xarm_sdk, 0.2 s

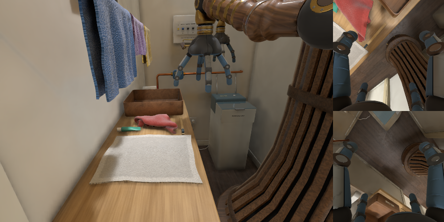R 196 -597 1091, 0 1 -100, 0 100 1, 195, tips 0 -110 179, 109 0 179, 0 109 179, -109 0 179. L 400 -62 1056, 0 0 -100, 0 -100 0, 195, tips 0 110 179, 110 0 179, 0 -110 179, -110 0 179. Base. Camera 534 634 1202, 3 -93 -36, -100 -2 -3
right.set_servo_cartesian([196.2, -596.8, 1091.0, 179.7, 0.1, 180.0])
right.set_gripper_position(850)
right.move_thumb(0.0, -109.6, 178.9)
right.move_index(109.4, 0.0, 179.0)
right.move_middle(0.0, 109.4, 179.0)
right.move_ring(-109.4, 0.0, 179.0)
left.set_servo_cartesian([400.3, -62.2, 1055.9, -179.8, -0.2, 0.0])
left.set_gripper_position(850)
left.move_thumb(0.0, 109.8, 178.8)
left.move_index(109.8, 0.0, 178.8)
left.move_middle(0.0, -109.8, 178.8)
left.move_ring(-109.8, 0.0, 178.8)
base.move(0.0, 0.0, 0.0)

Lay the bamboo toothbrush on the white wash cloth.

right.set_servo_cartesian([198.7, -593.6, 1092.3, 179.9, -0.1, 180.0])
left.set_servo_cartesian([402.7, -59.0, 1055.1, -180.0, 0.0, 0.0])
base.move(0.6, 1.2, 0.0)
